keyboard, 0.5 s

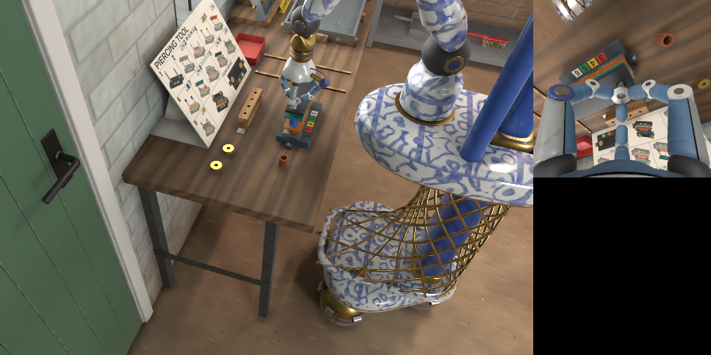R 124 836 1021, 0 100 -2, -97 0 -24, 23, tips 0 -21 132, 16 8 132, -17 9 132. Base. Camera 1745, 4 75 66, 100 -5 0

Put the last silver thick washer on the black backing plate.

> f18 s1 x15
